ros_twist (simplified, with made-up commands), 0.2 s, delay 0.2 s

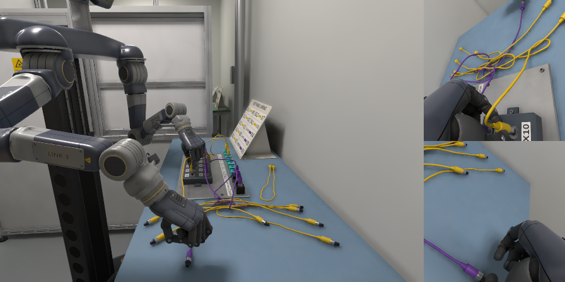R 546 -362 50, 0 0 -100, 97 23 0, 9, tips 17 29 107, 18 64 108, 7 43 74, -10 40 66, -21 39 59. L 419 33 76, 9 5 -99, -74 67 -4, 1, tips 19 -35 124, 18 -58 125, 6 -45 63, -10 -43 56, -22 -42 51. Base. Camera 715 -768 405, -25 93 -26, 97 26 -1

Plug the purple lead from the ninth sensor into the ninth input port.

right_twist: {linear: {x: 0.000, y: 0.000, z: 0.000}, angular: {x: 0.00, y: 0.00, z: 0.00}}
right_gripper: {position: 0.009}
right_thumb: {thumb_x: 0.000, thumb_y: 0.000, thumb_z: 0.000}
right_index: {index_x: 0.000, index_y: 0.000, index_z: 0.000}
right_middle: {middle_x: 0.000, middle_y: 0.000, middle_z: 0.000}
right_ring: {ring_x: 0.000, ring_y: 0.000, ring_z: 0.000}
right_little: {little_x: 0.000, little_y: 0.000, little_z: 0.000}
left_twist: {linear: {x: -0.002, y: 0.002, z: 0.016}, angular: {x: 0.00, y: 0.00, z: 0.00}}
left_gripper: {position: 0.000}
left_thumb: {thumb_x: -0.011, thumb_y: 0.005, thumb_z: 0.000}
left_index: {index_x: 0.000, index_y: 0.000, index_z: 0.000}
left_middle: {middle_x: 0.000, middle_y: 0.000, middle_z: 0.000}
left_ring: {ring_x: 0.000, ring_y: 0.000, ring_z: 0.000}
left_little: {little_x: 0.000, little_y: 0.000, little_z: 0.000}
cmd_vel: {linear: {x: 0.000, y: 0.000}, angular: {z: 0.00}}
